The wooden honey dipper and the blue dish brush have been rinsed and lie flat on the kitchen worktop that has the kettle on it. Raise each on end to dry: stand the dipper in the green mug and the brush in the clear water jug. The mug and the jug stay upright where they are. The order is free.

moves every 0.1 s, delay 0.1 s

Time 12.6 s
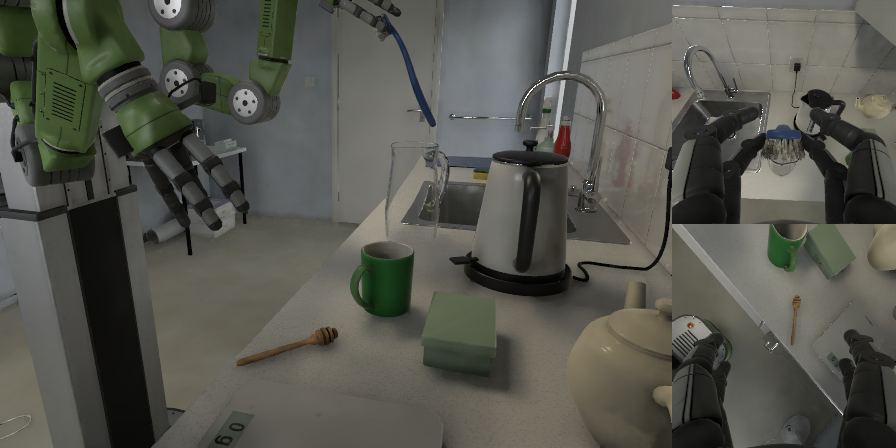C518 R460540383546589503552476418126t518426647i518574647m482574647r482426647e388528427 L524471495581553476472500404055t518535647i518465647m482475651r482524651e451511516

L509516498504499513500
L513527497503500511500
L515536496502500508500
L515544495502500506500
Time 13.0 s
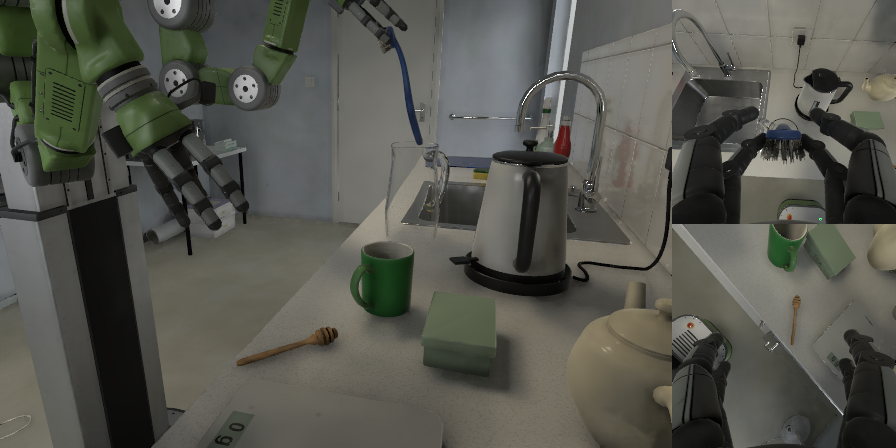C518 R460540383546589503552476418126t518426647i518574647m482574647r482426647e388528427 L527479494570569480472500404055t518535647i518465647m482475651r482524651e452506516

L513548496501500504500
L512550497501500504500
L510548497501500503500
L509545497501500503500
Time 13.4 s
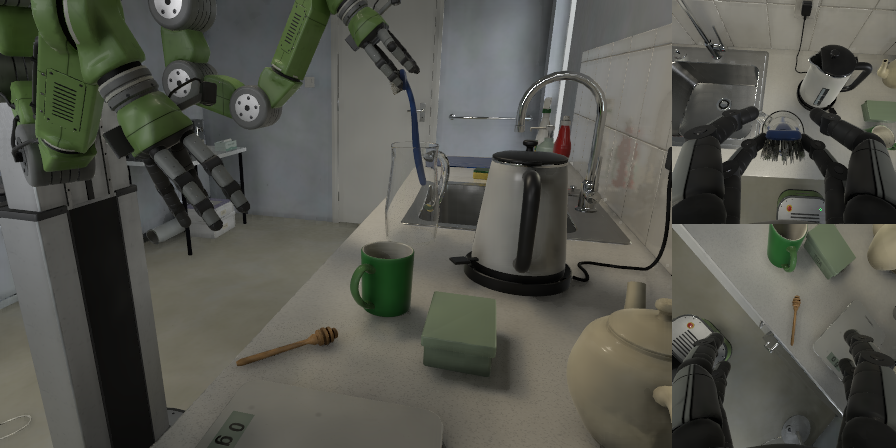C518 R460540383546589503552476418126t518426647i518574647m482574647r482426647e388528427 L534501492564575482473500404055t518535647i518465647m482475651r482524651e451516516

L507540497
L505533498500500501500
L503526499
L501519500
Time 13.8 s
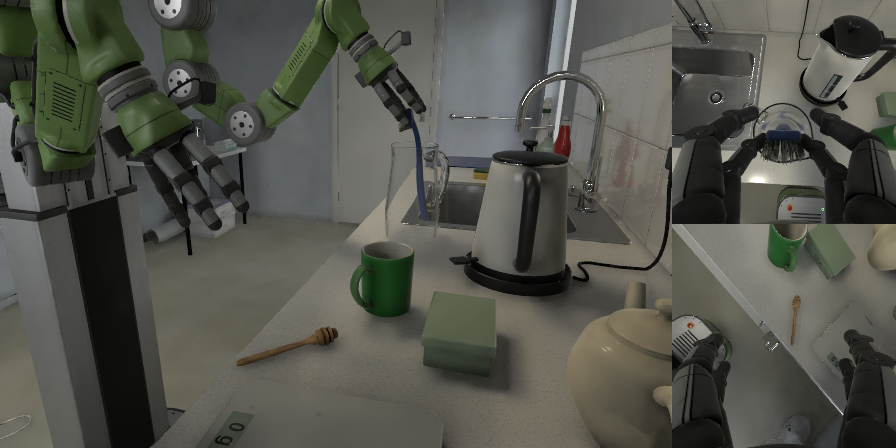C518 R460540383546589503552476418126t518426647i518574647m482574647r482426647e387528427 L538519491561577482473500404055t518535647i518465647m482475651r482524651e448525517

L500515501
L499510501
L499505500
L499502500
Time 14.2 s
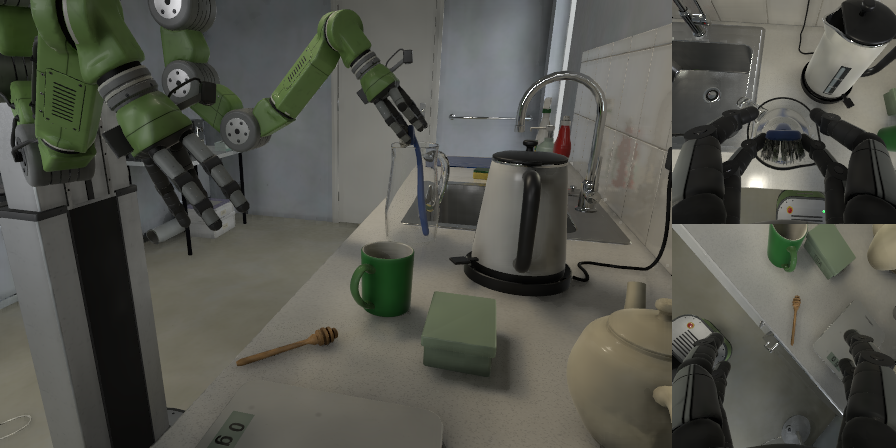C518 R460540383546589503552476418126t518426647i518574647m482574647r482426647e387528427 L539526491561577482473500404055t518535647i518465647m482475651r482524651e445528518

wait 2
Lm500507499r500493499
L498499501m500501500r500499500
Lt500501500i500499500m500499500r500501500
L498499501t500502500i500498500m500498500r500502500
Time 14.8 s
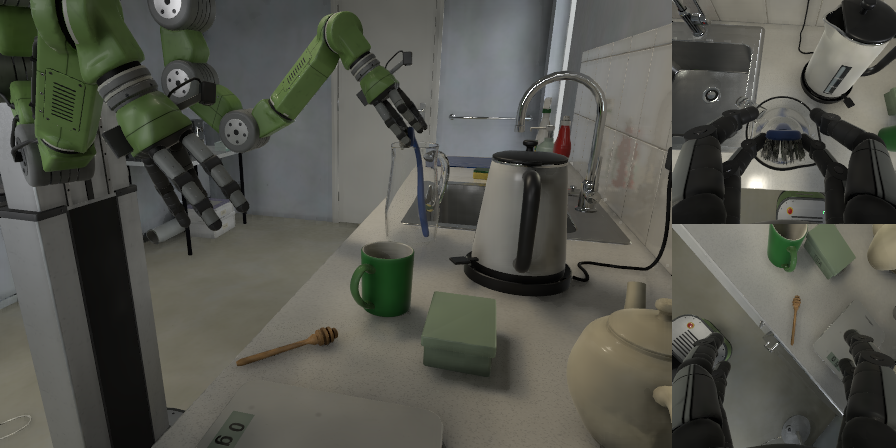C518 R460540383546589503552476418126t518426647i518574647m482574647r482426647e388528427 L538526491561577482473500404055t518535647i518465647m482475651r482525651e444528518

L498498501t500503500i500497500m500498499r500502499
L498497501t500504500i500496500m500497499r500503499
Lt500508500i500491500m500493497r500507497
L498497501t500511500i500488500m500487497r500512497
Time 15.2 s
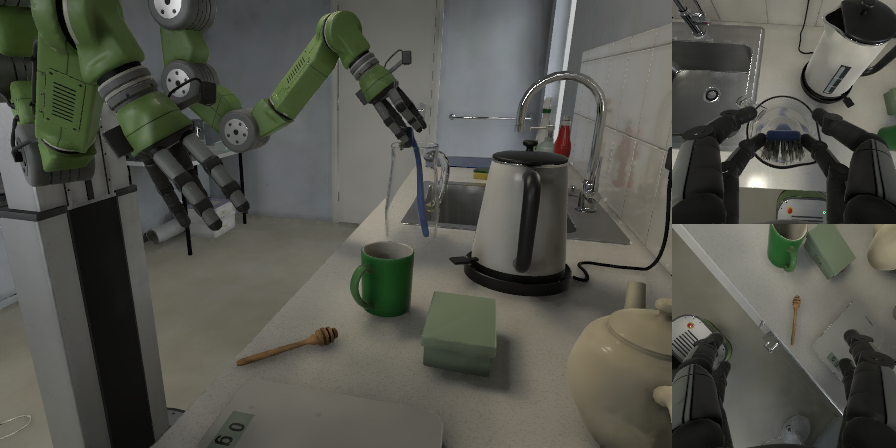C518 R460540383546589503552476418126t518426647i518574647m482574647r482426647e388528427 L538526491561577482473500404060t518538647i518462647m482472650r482527651e444528518

L496495502t500508500i500492500m500485497r500514497
L494492502t500502500i500497500m500490498r500511498
L491484503t500498500i500502500r500506499
L487476504t500496500i500503500m500499499r500502499
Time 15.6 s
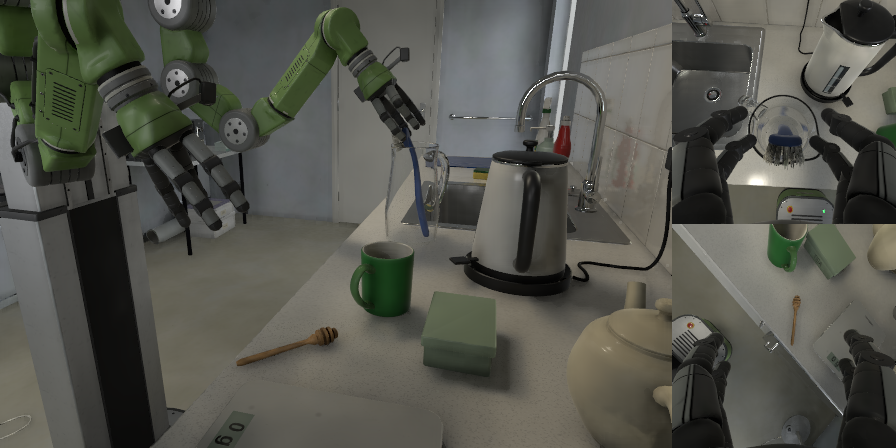C518 R460540383546589503552476418126t518426647i518574647m482574647r482426647e388528427 L537524491561577482473500404080t518548647i518452647m482458647r482541648e444528518

L484467505t500496500i500505500
L482461506t500496500m500501500
L483461506i500503500
L486465505
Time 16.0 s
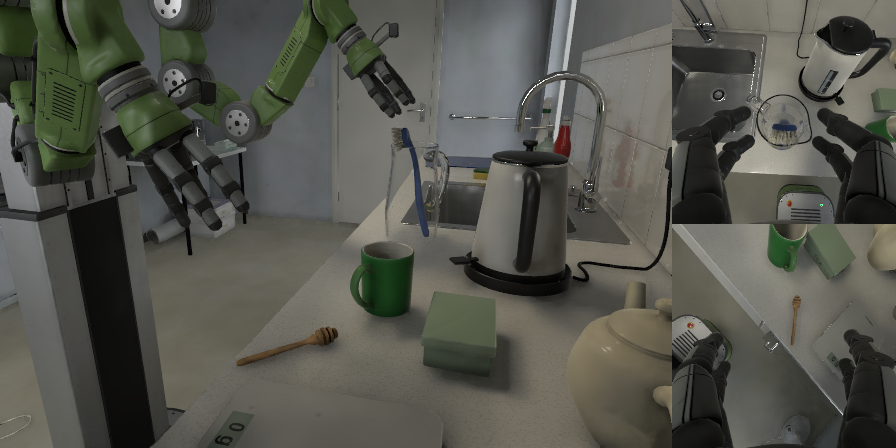C518 R460540383546589503552476418126t518426647i518574647m482574647r482426647e388528427 L531511493561577482473500404071t518543647i518456647m482457646r482543647e446522518

L490474503r500499500
L493483502
Re500501500 L496492501e494489502
hold
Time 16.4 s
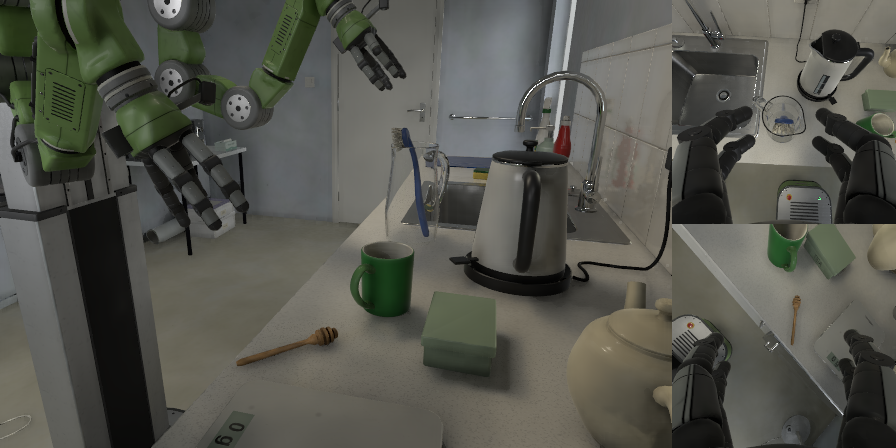C518 R460540383546589503552476418126t518426647i518574647m482574647r482426647e388528427 L526499494561577482473500404069t518542647i518458647m482458646r482542647e447515517

hold
hold
R501500501498497500500t500503500i500498500m500498500r500502500 L499499501
R502501501496494500500t500508500i500492500m500492500r500508500
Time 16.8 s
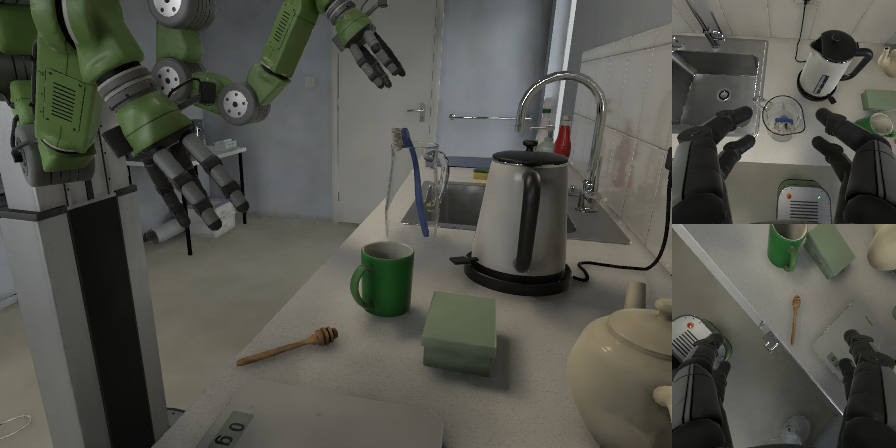C518 R460540383546589503552476418126t518426647i518574647m482574647r482426647e388528427 L526499494561577482473500404068t518542647i518458647m482458646r482542647e445513518

R504502501494489500500t500512500i500488500m500488500r500512500
R506503501492484501500t500510500i500489500m500489500r500511500
R509504502488479501500t500508500i500489500m500489500r500511500
R511505502485475501500t500506500i500489500m500489500r500511500
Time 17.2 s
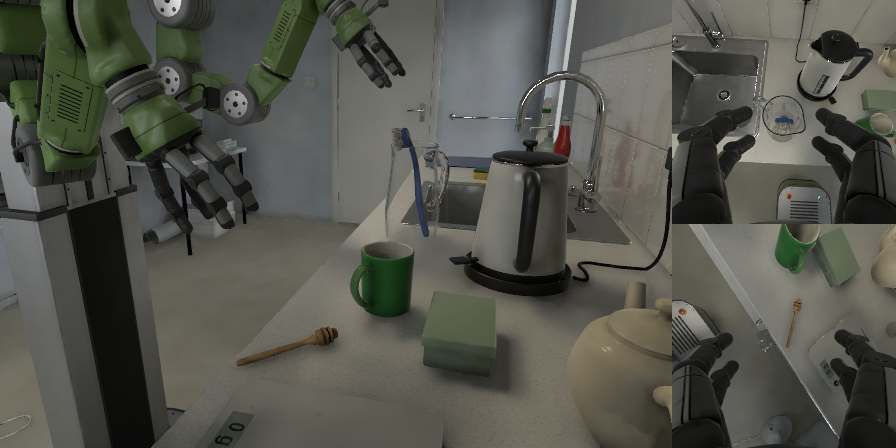C518 R462541384545589503565470430108t518438647i518562647m482562647r482438647e388528427 L526499494561577482473500404068t518542647i518458647m482458646r482542647e445513518

R512506502484472501500t500505500i500489500m500489500r500511500
R512506503484471501500t500505500i500489500m500489500r500511500
R512506503485470502500t500507500i500489500m500489500r500511500
R512506502485470502500t500508500i500489500m500489500r500511500
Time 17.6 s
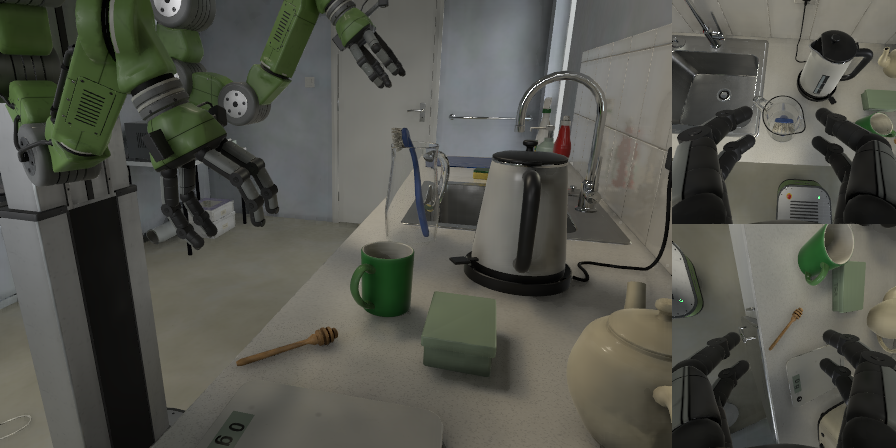C518 R468544385543590500586459470088t518445647i518549647m482549647r482451647e390528426 L526499494561577482473500404068t518542647i518458647m482458646r482542647e445513518

R512506502485471502500t500509500i500489500m500489500r500511500
R512507503485471502500t500509500i500495500m500495500r500505500
R512506502485470502500t500509500i500495500m500495500r500505500
R512506502485470502500t500508500
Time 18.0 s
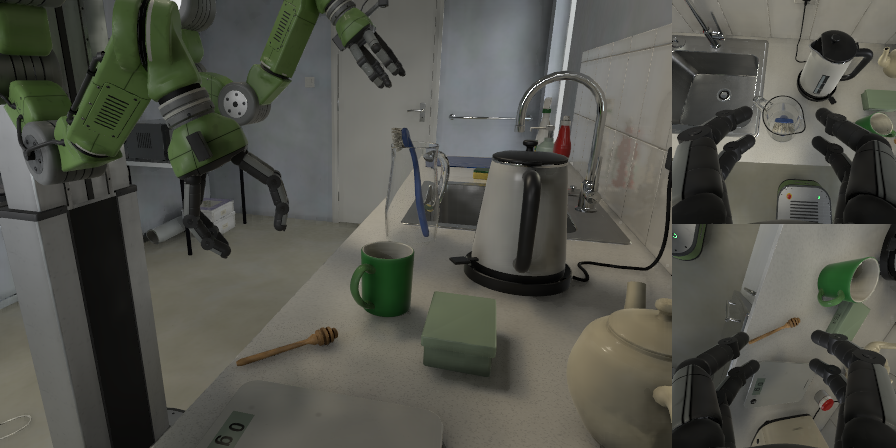C518 R473547385540592498590461521065t518456647i518537647m482537647r482463647e393527425 L526499494561577482473500404068t518542647i518458647m482458646r482542647e445513518

R512506502485470502500t500503500i500493499m500493499r500507499
R512506503486470503500t500515497i500476494m500476494r500524494
R512506503486470503500t500503500i500500499m500500499r500500499
R512506502486470503500t500501500i500506501m500506501r500494501
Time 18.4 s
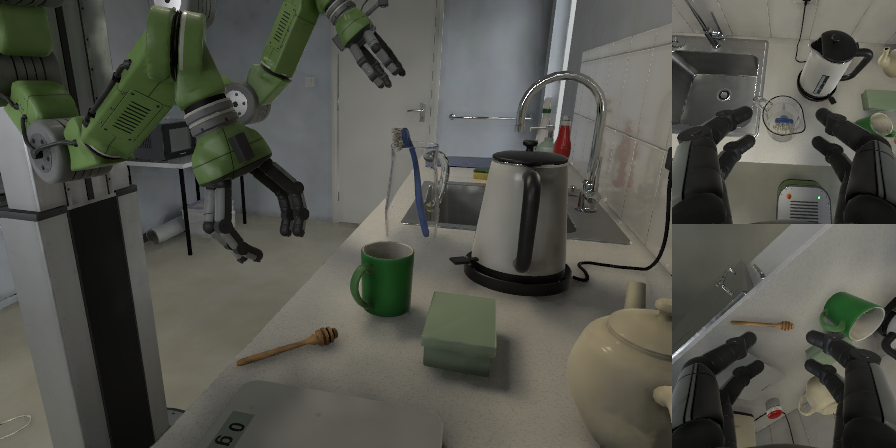C518 R479550386538592496570474566047t518465647i518528646m482528646r482472646e396526425 L526499494561577482473500404068t518542647i518458647m482458646r482542647e445513518

R512506502486470503500
R512506502486470503500
R512507503486470504500
R511507502487470504500
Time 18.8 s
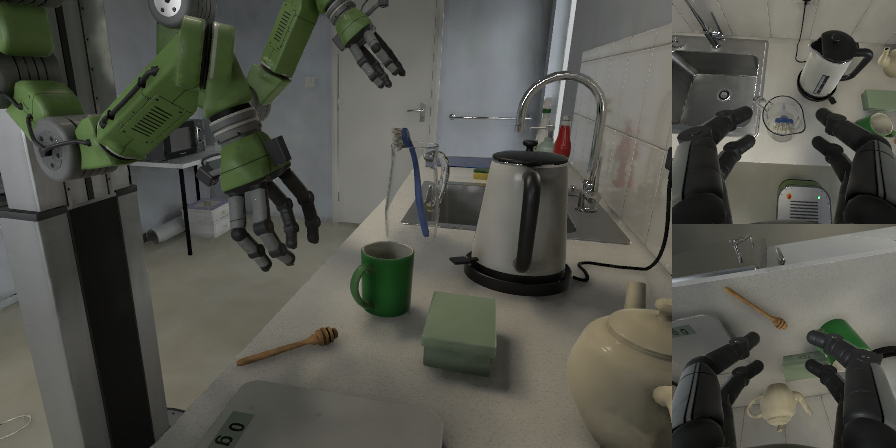C518 R485553387536593494533494594051t518467647i518533647m482533647r482467647e399525424 L526499494561577482473500404068t518542647i518458647m482458646r482542647e445513518

R510507501487470504500
R509508501487470504500
R508509501489473504500
R506510500491477504500
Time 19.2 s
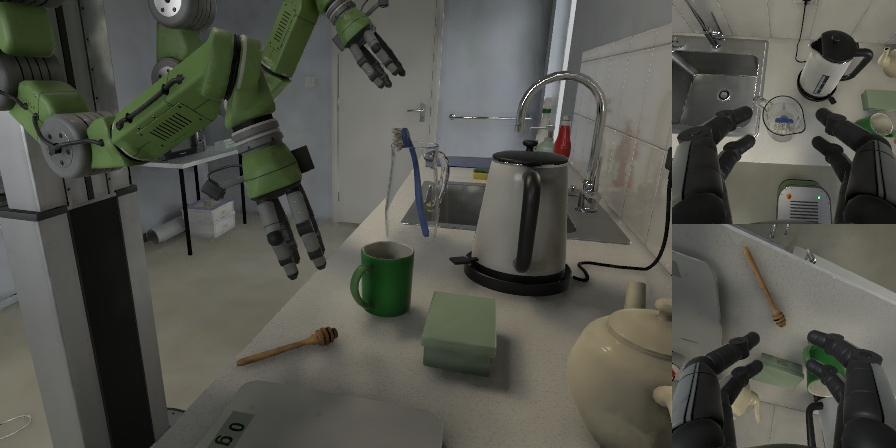C518 R490557387534594491488514598051t518466647i518534647m482534647r482466647e403524424 L526499494561577482473500404068t518542647i518458647m482458646r482542647e445513518

R504509500493482503500
R502508500495487501500
R501505500497493500500
R500503500498498500500
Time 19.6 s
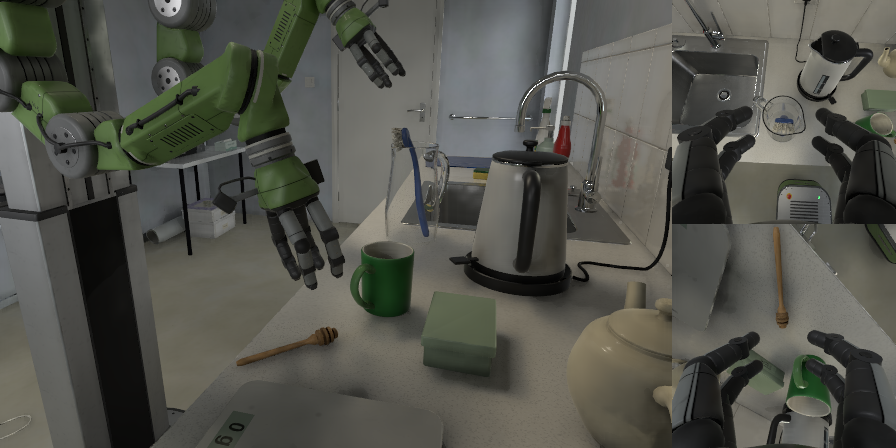C518 R492561387532594490460523589051t518466647i518534647m482534647r482466647e404524423 L526499494561577482473500404068t518542647i518458647m482458646r482542647e445513518

hold
R499500500500500500500
hold
hold
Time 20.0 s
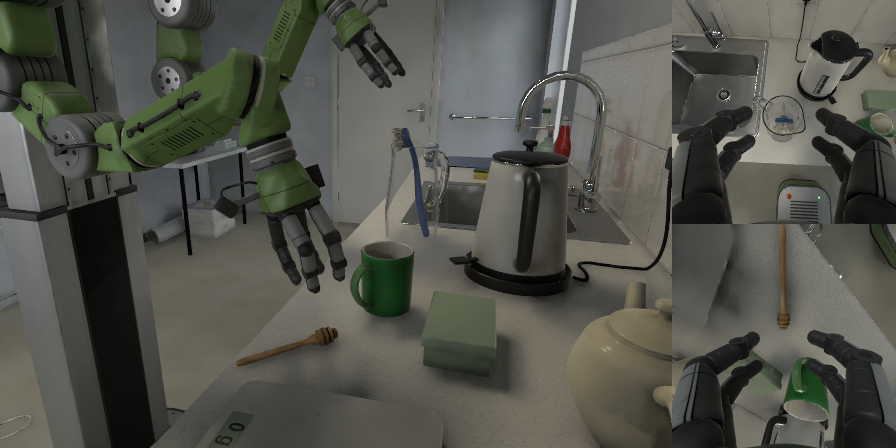C518 R493562387532594489458524587051t518466647i518534647m482534647r482466647e404524423 L526499495561577482473500404068t518542647i518458647m482458646r482542647e445513518

hold
hold
R498499501
hold
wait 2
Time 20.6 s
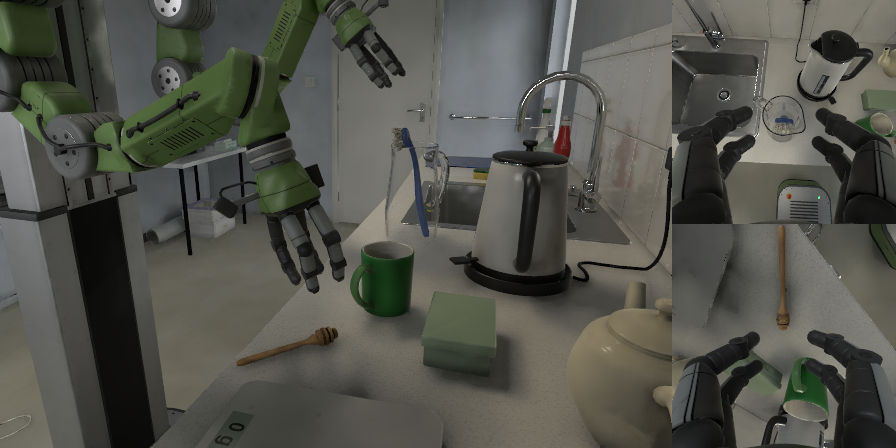C518 R492562387532594489458524587051t518466647i518534647m482534647r482466647e404524424 L526499495561577482473500404068t518542647i518458647m482458646r482542647e445513518

R501506500t500505500i500495500m500495500r500505500
R504514498500499500500
R508524497t500505500i500495500m500495500r500505500
R511530496t500504499i500494499m500494499r500506499
R510529496t500514496i500480494m500480494r500520494
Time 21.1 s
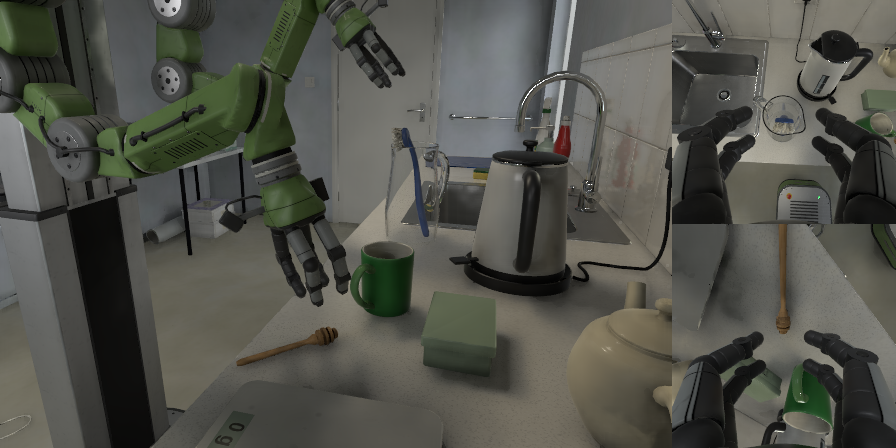C518 R495568386532594490457524587042t518471647i518529647m482529647r482471647e405526423 L526499495561577482473500404068t518542647i518458647m482458646r482542647e445513518

R507523497t500503499i500495499m500495499r500505499
R504515499t500497501i500504501m500504501r500496501
R501508500i500510503m500510503r500490503
hold
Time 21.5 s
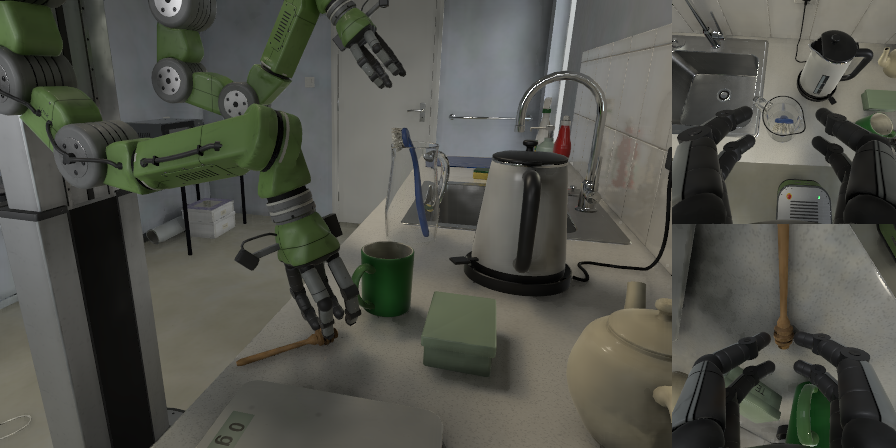C518 R499579385532594490457524587028t518477645i518521645m482521645r482479645e408527422 L526499494561577482473500404068t518542647i518458647m482458646r482542647e445513518

hold
R500499500500499500500
R500499500
hold
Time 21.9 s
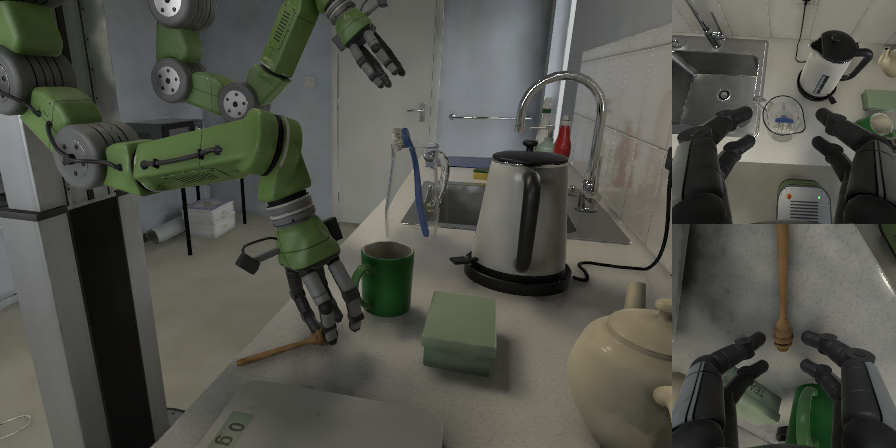C518 R499580385532594490457524587038t518473646i518527646m482527646r482473646e408528422 L526499495561577482473500404068t518542647i518458647m482458646r482542647e445513518

Rt500508500i500491500
Rt500517501i500491502
Rt500517500i500491501
Ri500489500
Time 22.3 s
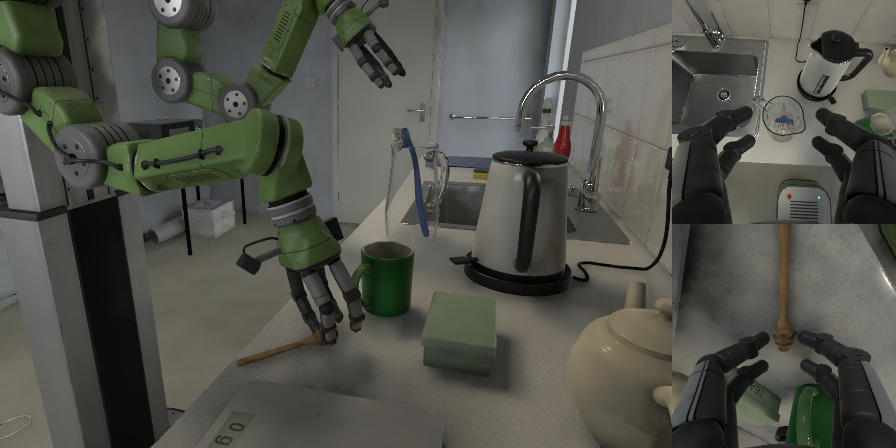C518 R499580385532594490456524587025t518481647i518521647m482527646r482473646e408528422 L526499494561577482473500404068t518542647i518458647m482458646r482542647e445513518

Rt500512498i500487499
Rt500516496
Rt500520494i500486497
Rt500522491
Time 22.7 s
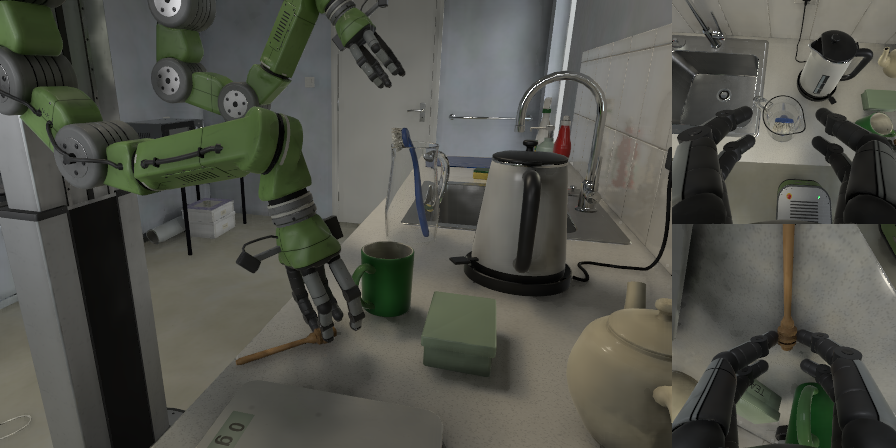C518 R499579385532594490456524587018t518488649i518522651m482527646r482473646e408527422 L526499495561577482473500404068t518542647i518458647m482458646r482542647e445513518

Rt500522488
Rt500520487
hold
hold
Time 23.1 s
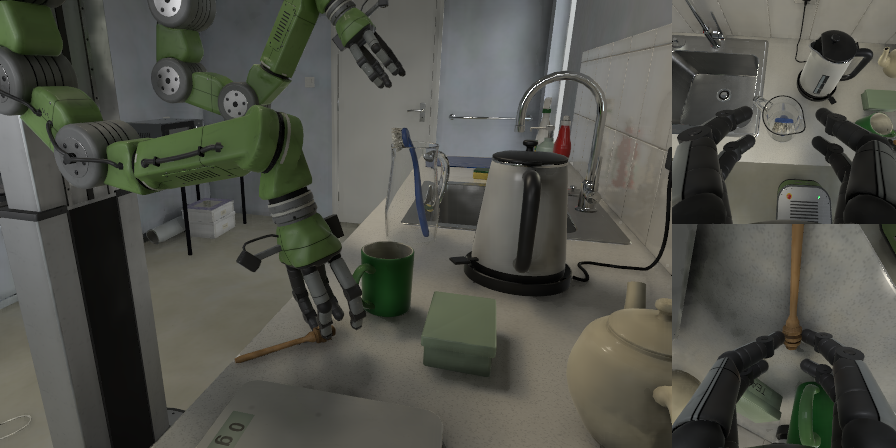C518 R499579385532594490456524587016t518495646i518527651m482527646r482473646e408527422 L526499494561577482473500404068t518542647i518458647m482458646r482542647e445513518

hold
R497501502
R496498503501501500500
R496490503501503498500
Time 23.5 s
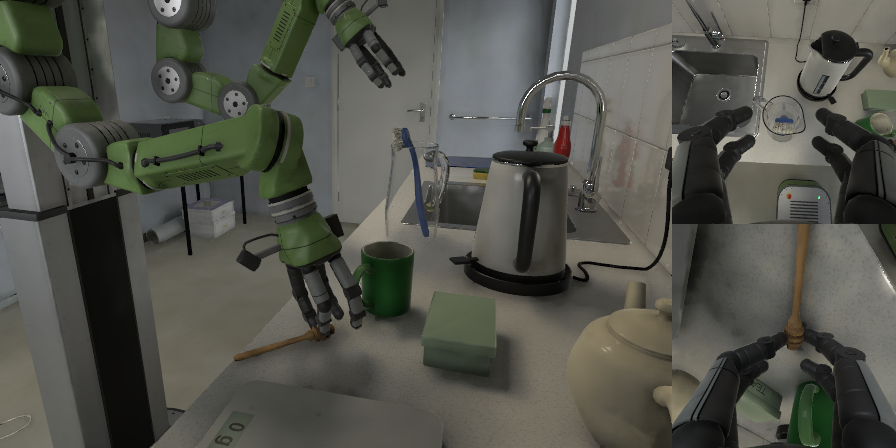C518 R499578385532594490456524587015t518498644i518529652m482527646r482473646e408527422 L526499495561577482473500404068t518542647i518458647m482458646r482542647e445513518

R497479502501504497500
R499469502502507495500
R500461502503510494500
R502456502504513492500
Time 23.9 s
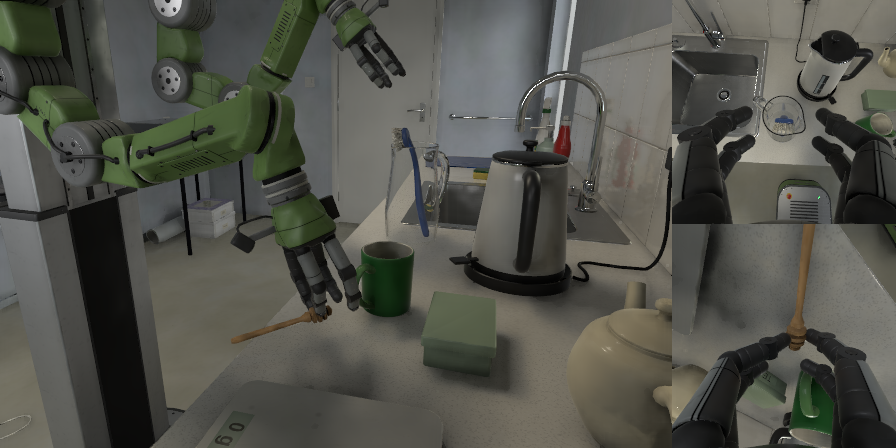C518 R498570386535593490463524590015t518500642i518531652m482527646r482473647e406527423 L526499494561577482473500404068t518542647i518458647m482458646r482542647e445513518

R504453502505515490500
R505456503504517487500
R506462504503519485500
R506468505503520484500
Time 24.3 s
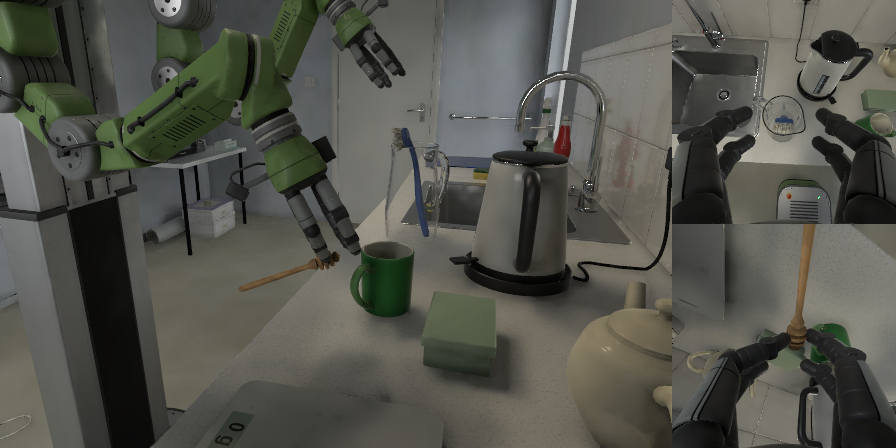C518 R500551386547587486488522597015t518500642i518531652m482527646r482473647e405525423 L526499494561577482473500404068t518542647i518458647m482458646r482542647e445513518

R506473505502521482500
R508478507500521481500
R511481509499521479500
R516483513497519477500
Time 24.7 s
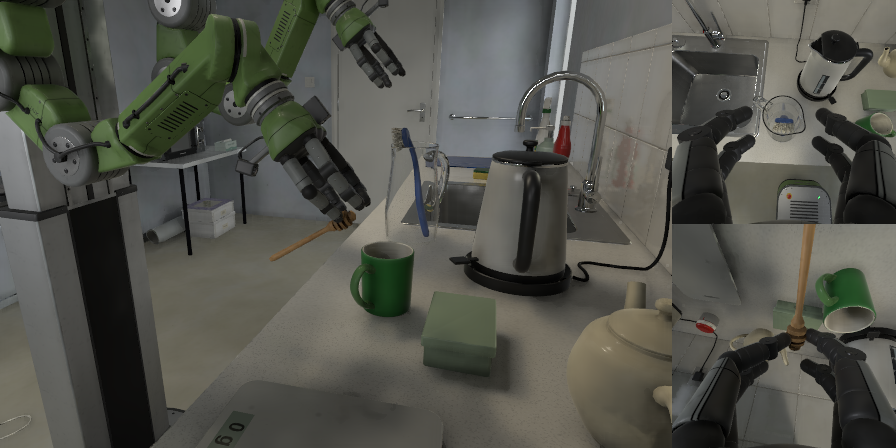C518 R504538388561574471524517596015t518500642i518531652m482527647r482473647e400528427 L526499494561577482473500404068t518542647i518458647m482458646r482542647e445513518

R522484518495517476500
R528485522494514476500
R531486523492512476500
R529488522492510479500
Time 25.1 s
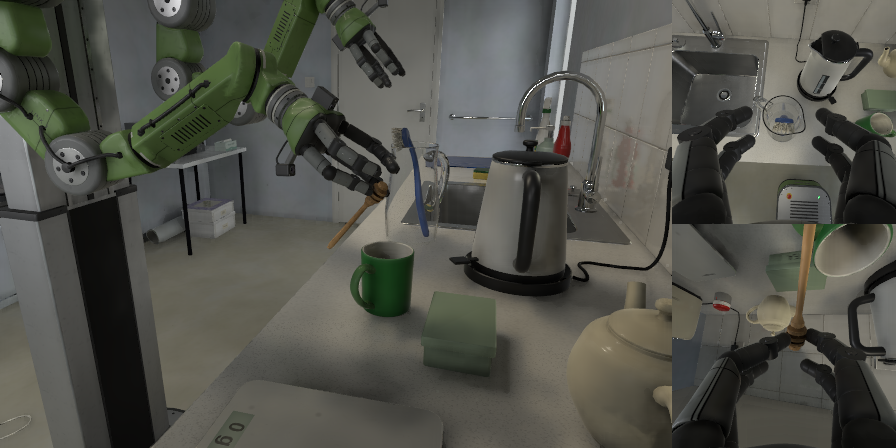C518 R514531395572548451552508585015t518500642i518531652m482527647r482473647e398533432 L526499495561577482473500404068t518542647i518458647m482458646r482542647e445513518

R524490519493507483500
R516493513495505488500
R509495508497503492500
R503497504
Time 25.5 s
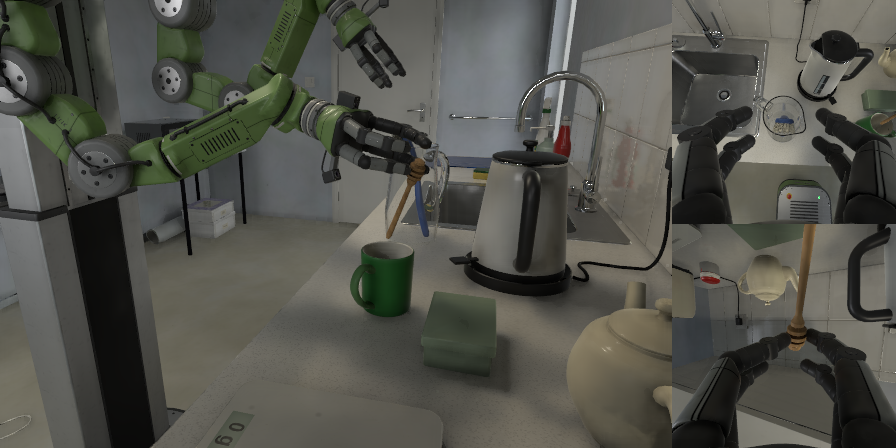C518 R525526403575524438563501577015t518500642i518531652m482527647r482473647e404534435 L526499495561577482473500404068t518542647i518458647m482458646r482542647e445513518

hold
R499499500500500499500
hold
hold
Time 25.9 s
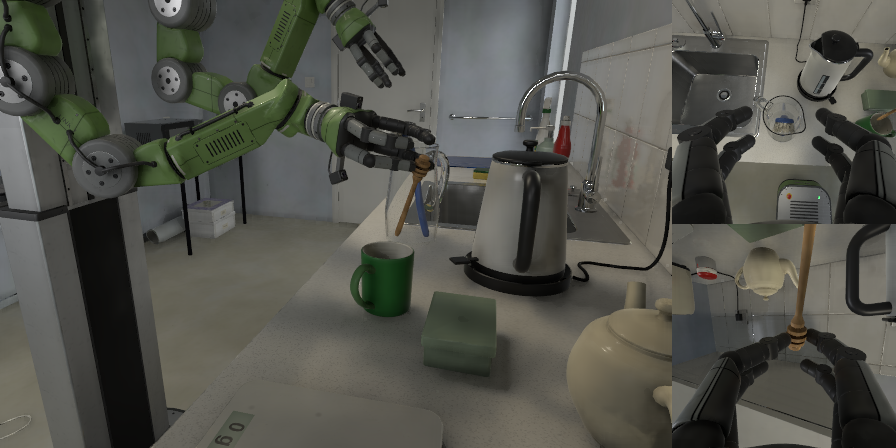C518 R526525404575520437564500576015t518500642i518531652m482527647r482473647e405534436 L526499495561577482473500404068t518542647i518458647m482458646r482542647e445513518

R497500497500500501500
R496500494499500503500
R495504493499500504500
R494510493499500504500
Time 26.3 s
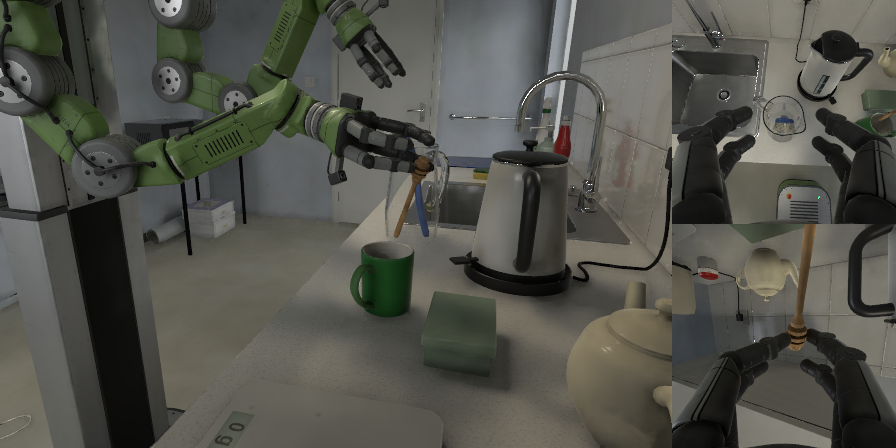C518 R525525403575521437564501576015t518500642i518531652m482527647r482473647e405534436 L526499495561577482473500404068t518542647i518458647m482458646r482542647e445513518

R493518496500500504500
R494524499500500503500
R495527501501500503500
R496528502
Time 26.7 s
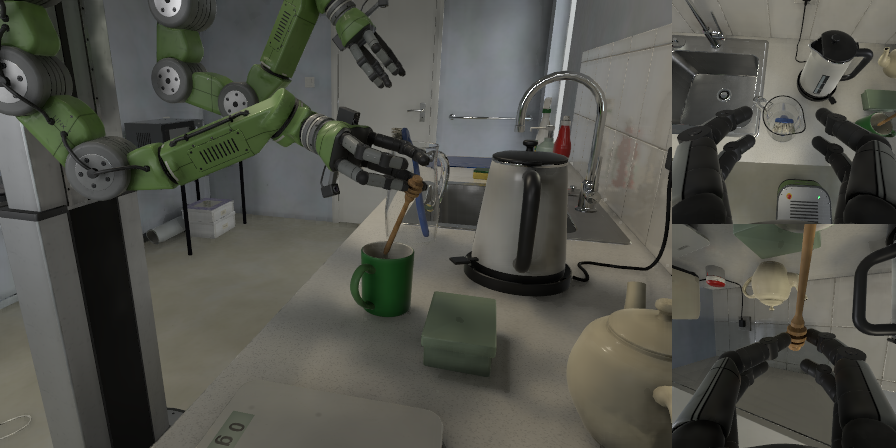C518 R523533401573525437564506577015t518500642i518531652m482527647r482473647e402535435 L526499495561577482473500404068t518542647i518458647m482458646r482542647e445513518

R496527502502500502500
R497524502503500503500
R498520501503500503500
R499517500503500503500
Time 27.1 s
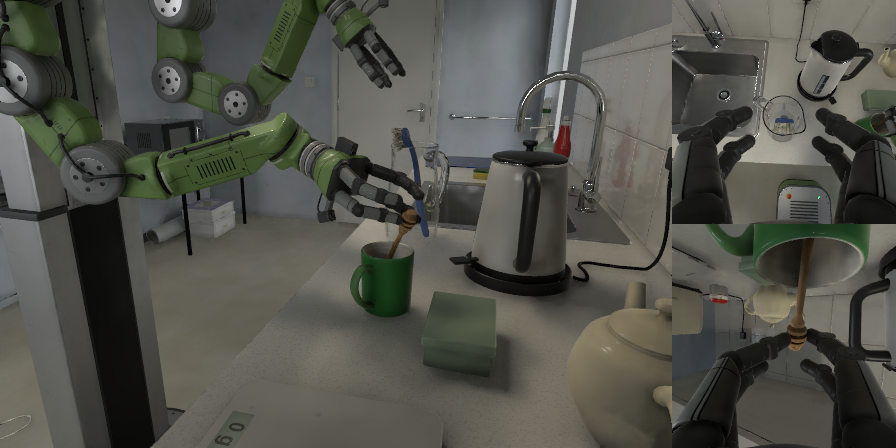C518 R522545402572530437564506577015t518500642i518531652m482527647r482473647e400537435 L526499495561577482473500404068t518542647i518458647m482458646r482542647e445513518

R499513499502500503500
R499510499502500503500
R499507500502500502500
R500504500501500501500
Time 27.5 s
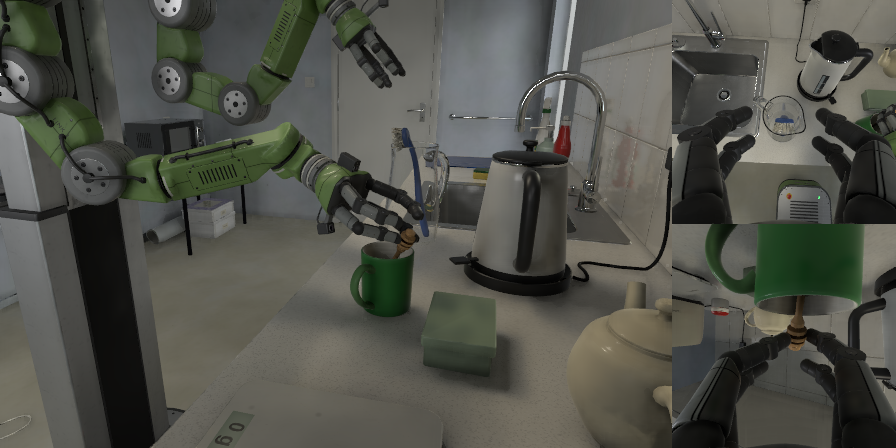C518 R522551401571535438564506577015t518500642i518531652m482527647r482473647e401537435 L526499495561577482473500404068t518542647i518458647m482458646r482542647e445513518

hold
hold
hold
Rt500495503i500488498
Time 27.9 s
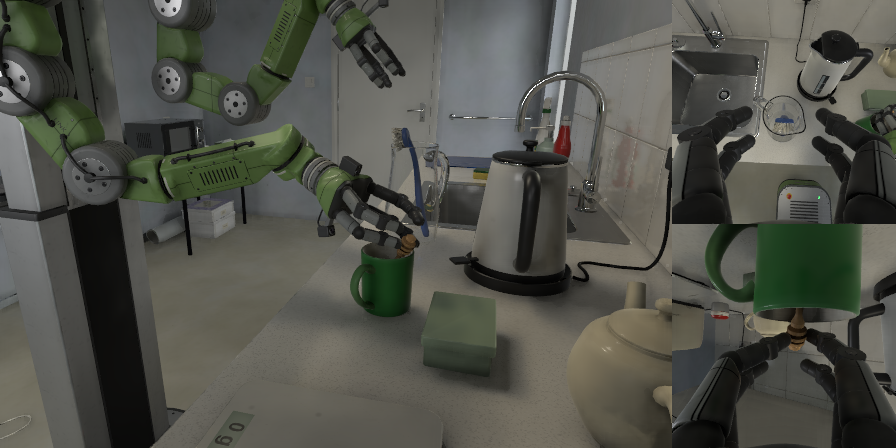C518 R522553401570536439564506577015t518500642i518531652m482527647r482473647e401537435 L526499495561577482473500404068t518542647i518458647m482458646r482542647e445513518

R499499499t500499500i500499500
Ri500501500m500501500r500499500
R499498501t500502498i500503500m500502500r500498500
R498498502t500500499i500503499m500503500r500497500
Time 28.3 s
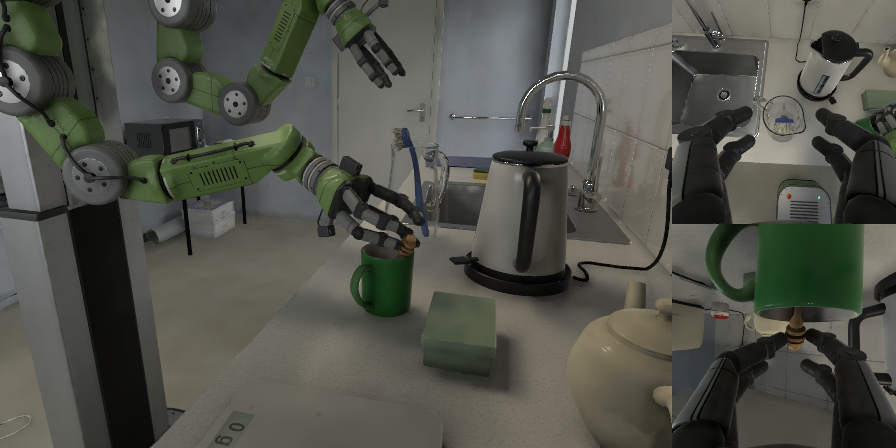C518 R522553401570536439564506577019t518498643i518532653m482527647r482473647e401537435 L526499495561577482473500404068t518542647i518458647m482458646r482542647e445513518

R497498502t500498500i500503499m500504500r500496500
R495497503t500484502i500504497m500509500r500491500
R493495505t500475503i500503496m500513500r500487500
R489491508t500472503i500505496m500517500r500483500
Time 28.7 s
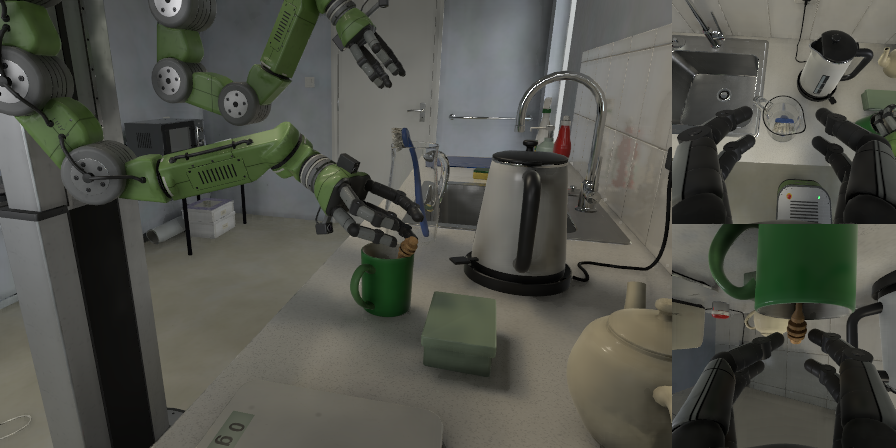C518 R521552402570536439564506577031t518488644i518536651m482534647r482466647e401537435 L526499495561577482473500404068t518542647i518458647m482458646r482542647e445513518

R485485512t500476502i500508497m500518500r500482500
R481478517t500483501i500508498m500514500r500486500
R479473519t500490500m500507500r500493500
R480472518t500495500m500501500r500499500
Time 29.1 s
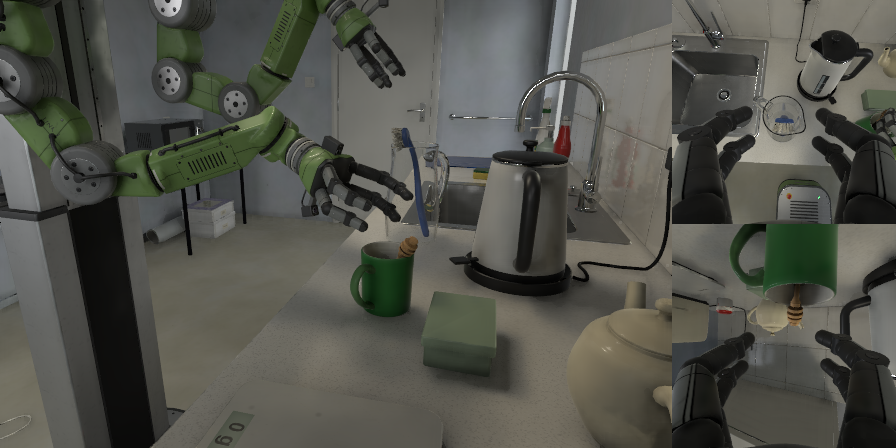C518 R514544408571536439563506577068t518459647i518543647m482553647r482447647e396537435 L526499495561577482473500404068t518542647i518458647m482458646r482542647e445513518

R483474515m500497500r500503500
R488480510i500499500m500496500r500504500
R492487506i500499500m500495500r500505500
R496493503m500495500r500505500
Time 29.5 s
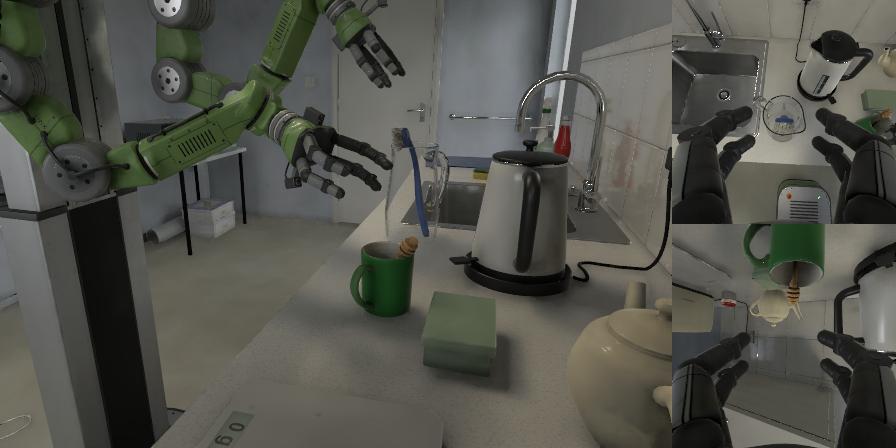C518 R508535414571536439563506577072t518456647i518544646m482551647r482449647e392536436 L526499495561577482473500404068t518542647i518458647m482458646r482542647e445513518

Rm500495500r500505500
Rm500496500r500504500
Rm500497500r500503500
hold
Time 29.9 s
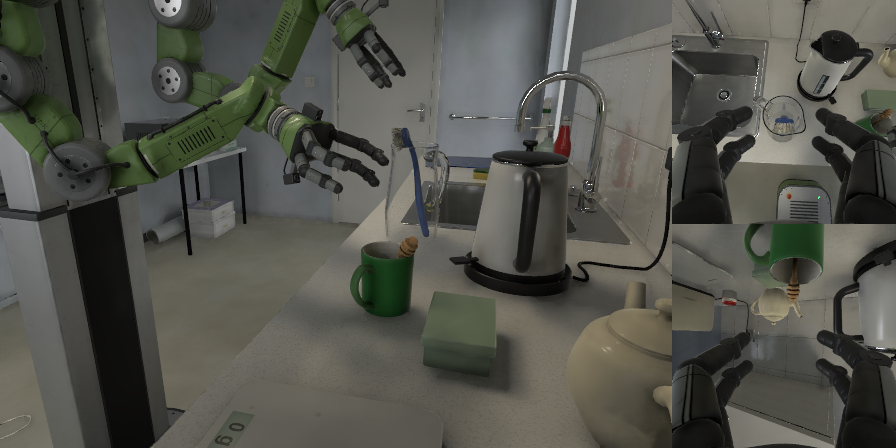C518 R507534414570536439564506577072t518456647i518544646m482545647r482455647e392536436 L526499495561577482473500404068t518542647i518458647m482458646r482542647e445513518

hold
hold
hold
hold
